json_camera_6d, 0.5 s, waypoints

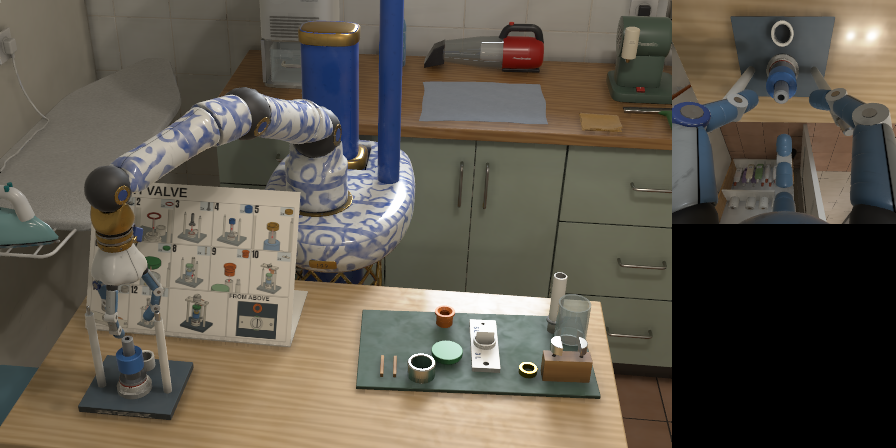R -362 162 1565, 0 87 50, 79 31 -53, 57, tips 0 -37 146, 31 18 147, -32 18 147. Base. Camera 1102, -1 -86 -51
{"arm": {"position": [-0.362, 0.162, 1.565], "rotation": [0.615, -0.393, 0.684, 0.789, 0.309, -0.531], "gripper": 0.057, "thumb": [0.000, -0.037, 0.146], "index": [0.031, 0.018, 0.147], "middle": [-0.032, 0.018, 0.147]}, "base": [0.000, 0.000, 0.000]}

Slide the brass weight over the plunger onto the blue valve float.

{"arm": {"position": [-0.269, 0.128, 1.551], "rotation": [0.568, -0.413, 0.712, 0.823, 0.280, -0.494], "gripper": 0.055, "thumb": [0.000, -0.035, 0.147], "index": [0.031, 0.017, 0.147], "middle": [-0.031, 0.017, 0.147]}, "base": [0.000, 0.000, 0.000]}
